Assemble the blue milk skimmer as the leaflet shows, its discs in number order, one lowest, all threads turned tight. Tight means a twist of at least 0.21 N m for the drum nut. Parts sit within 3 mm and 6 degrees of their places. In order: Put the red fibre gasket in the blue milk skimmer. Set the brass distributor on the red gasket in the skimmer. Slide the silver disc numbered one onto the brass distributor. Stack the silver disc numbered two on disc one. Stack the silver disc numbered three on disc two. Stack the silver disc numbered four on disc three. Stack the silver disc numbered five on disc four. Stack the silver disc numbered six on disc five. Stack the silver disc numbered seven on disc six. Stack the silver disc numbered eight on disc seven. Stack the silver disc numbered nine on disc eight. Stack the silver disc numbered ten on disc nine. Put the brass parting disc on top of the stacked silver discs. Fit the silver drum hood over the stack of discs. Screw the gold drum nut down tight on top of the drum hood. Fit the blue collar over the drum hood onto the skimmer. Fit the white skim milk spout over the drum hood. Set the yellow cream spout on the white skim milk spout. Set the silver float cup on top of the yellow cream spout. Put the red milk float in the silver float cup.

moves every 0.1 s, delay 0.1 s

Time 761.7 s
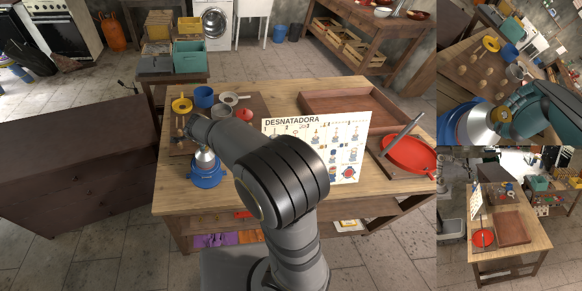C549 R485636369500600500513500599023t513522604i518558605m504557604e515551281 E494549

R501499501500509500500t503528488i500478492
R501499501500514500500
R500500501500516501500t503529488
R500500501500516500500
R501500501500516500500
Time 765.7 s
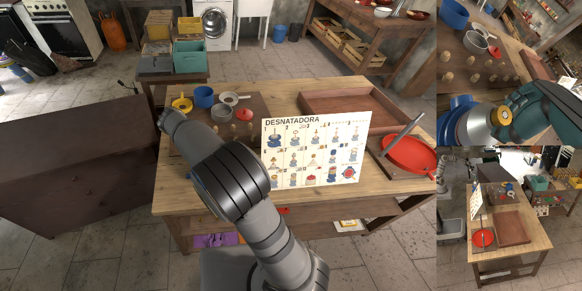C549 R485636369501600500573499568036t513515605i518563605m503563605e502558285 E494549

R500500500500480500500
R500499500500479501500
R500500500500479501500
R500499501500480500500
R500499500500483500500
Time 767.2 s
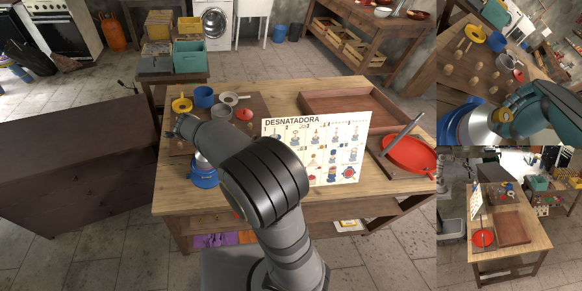C549 R484636369501600500535499594026t513521605i518559605m503560605e510553281 E494549

Rt504533484i499478491m501488495
Rt503525490i499483494m501491496
Rt504526490i499483495m501488497
Rt506530486i499481493m500486495
Rt506532485i499480492m500485495
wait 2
R502499500500506500500
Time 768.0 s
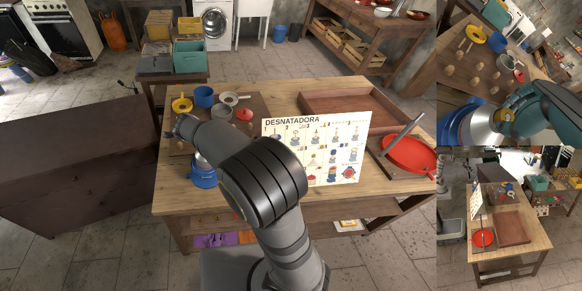C549 R483636369501600500534499594020t511524604i518554604m503559605e510553282 E494549

R503499501500512500500
R503500501500517500500t507533484
R503500501500519500500
R503500500500519500500
R503500500500519500500t511533484i498482493e485509503
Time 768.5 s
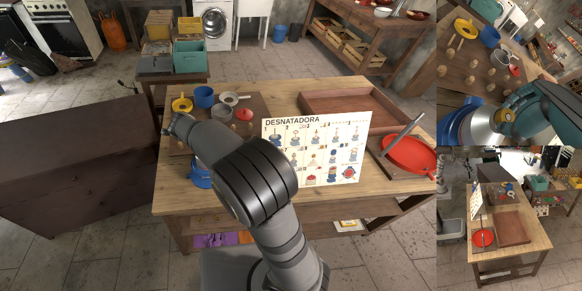C549 R483636369500600501547499588020t509524604i519553604m503559605e508554282 E494549

R504499500500519500500
R504499500499520500500
R505500499499520500500t505531484i499481492m501480492
R505500496499520500500t497521489i499482492m501484495
R502499494500519500500t495512494
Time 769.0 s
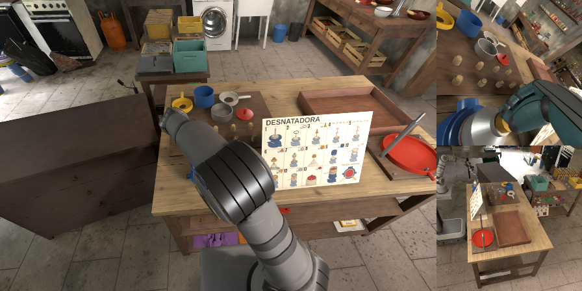C549 R484636370500600500568500573000t522544597i518548603m503555604e502558284 E494549

R500500495500518500500t494510496i495486494
R500500495499513500500t492507498i492489496m501490497
R500500495499508500500t492502500i494492497m501491497
Rt492497502i498494498m501492498
Rt492493503i500496499m501493498
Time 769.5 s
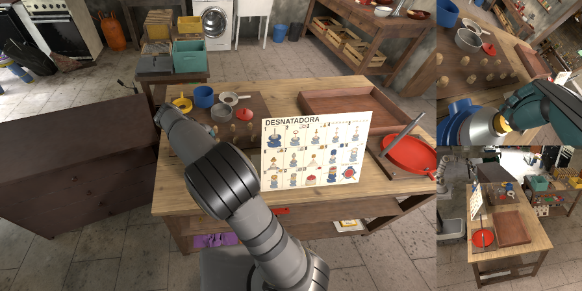C549 R484635370500600500582500557000t522544598i518548604m503555606e499562286 E494549

Rt491491504i499498499m500494498
Rt491489505i499499500m500495499
R500501494t492488505i499500500m500496499
R499501496t491481506i500505501m500501499
R498500497t490475506i500511501m500507499
R497500499t490473506i500513501m500508499
R498501499t489472504m501507499
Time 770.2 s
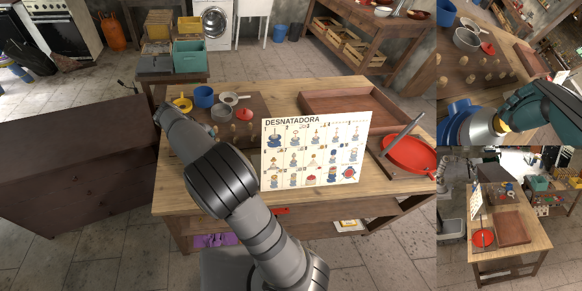C549 R484635370500600501583500556005t522538600i517554605m503557606e498562287 E494549

R499501501t489477502i500505500
Rt497492500m500501500
Rt500501500
Rt502505500
hold
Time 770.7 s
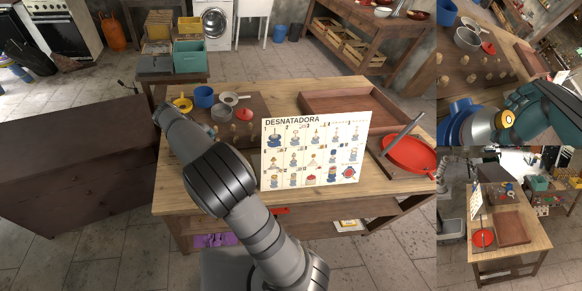C549 R483635371500600500583500556040t511511605i517564606m503564605e498563288 E494549

R501500500500499500500
R501500499500497500500
R502500498500493500500
R502500498500490500500
R503500498500488500500
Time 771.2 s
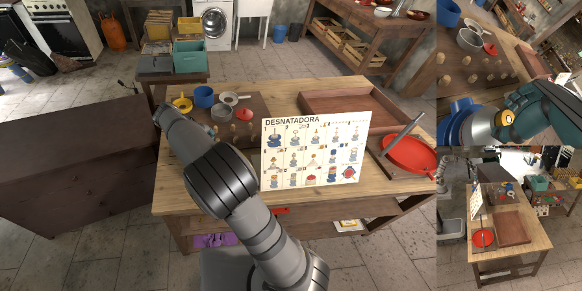C549 R483635370500600500580500560036t512515605i517564606m503564605e498562287 E494549

R503500498500488500500
R503501498500487500500
R503501497500487500500
R502501497500487500500
R502501498500488500500
